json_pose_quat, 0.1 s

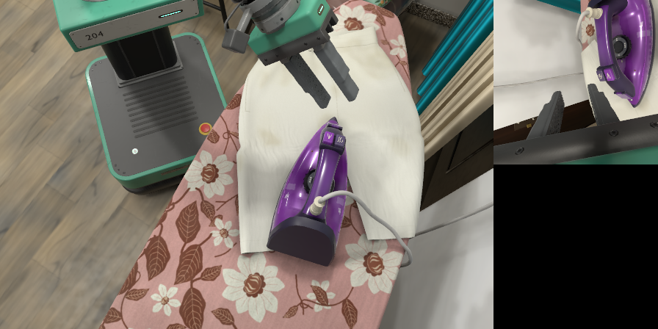R 550 296 243, 61 43 -67, -34 -62 -71, 38. Camera 798 74 813, -31 10 -95, 33 95 -1
{"arm": {"position": [0.550, 0.296, 0.243], "rotation": [0.329, -0.866, 0.289, -0.243], "gripper": 0.038}}

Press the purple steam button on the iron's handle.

{"arm": {"position": [0.536, 0.286, 0.261], "rotation": [0.326, -0.867, 0.290, -0.239], "gripper": 0.078}}
